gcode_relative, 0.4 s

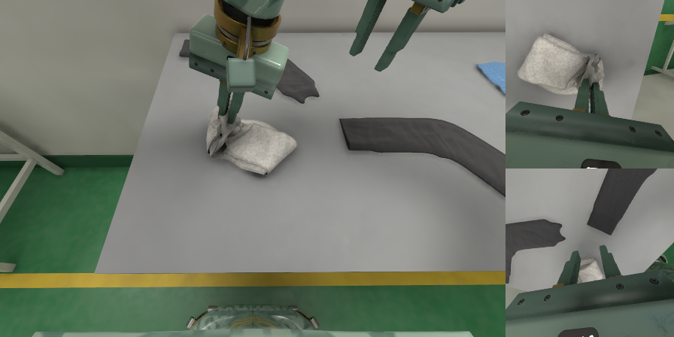R 549 -171 297, -1 3 -100, -80 -60 -1, 35. L 503 40 224, 0 25 -97, 26 94 24, 5. Base. Head 0 60. Camera 257 0 471, 50 0 -87, 0 -100 0

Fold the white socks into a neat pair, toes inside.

T2 G91 G1 X-6.0 Y-15.3 Z-16.1 A2.5 B0.6 C-2.8 S2.8
